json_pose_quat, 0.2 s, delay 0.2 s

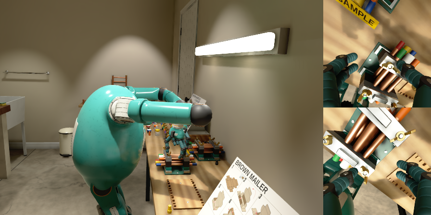R 299 -112 121, -6 7 -100, 59 -80 -9, 75, tips 0 -46 146, 12 45 147, -12 45 146. L 385 20 119, 5 -9 -100, 41 -91 10, 75, tips 0 47 145, 12 -45 147, -12 -45 146. Base. Camera -98 -1307 607, 25 95 -19, 97 -25 3
{"right": {"position": [0.299, -0.112, 0.121], "rotation": [0.042, -0.949, -0.311, 0.018], "gripper": 0.075, "thumb": [0.000, -0.046, 0.146], "index": [0.012, 0.045, 0.147], "middle": [-0.012, 0.045, 0.146]}, "left": {"position": [0.385, 0.020, 0.119], "rotation": [0.047, 0.976, 0.211, 0.013], "gripper": 0.075, "thumb": [0.000, 0.047, 0.145], "index": [0.012, -0.045, 0.147], "middle": [-0.012, -0.045, 0.146]}, "base": [0.000, 0.000, 0.000]}

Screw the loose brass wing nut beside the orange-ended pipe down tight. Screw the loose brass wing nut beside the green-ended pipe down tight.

{"right": {"position": [0.305, -0.113, 0.121], "rotation": [0.045, -0.949, -0.311, 0.015], "gripper": 0.074, "index": [0.012, 0.045, 0.146]}, "left": {"position": [0.383, 0.016, 0.119], "rotation": [0.046, 0.976, 0.211, 0.012], "middle": [-0.012, -0.045, 0.147]}}
